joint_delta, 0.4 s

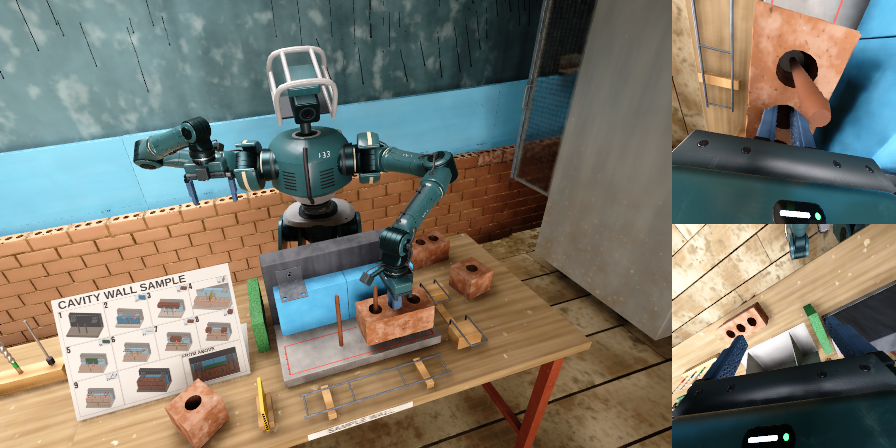R joints 137 67 -98 123 -55 108 -119, 302 -266 1099, 1 1 -100, 0 100 1, 110. L joints 103 37 -117 78 104 -74 144, 550 240 864, 1 0 -100, -96 -28 -1, 18. Torso joints 326. Base. Camera 1268 138 1555, -86 -4 -51, -1 100 -7

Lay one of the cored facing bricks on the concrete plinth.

R501503500503500500500500 L486493483498496527503513 B500500500
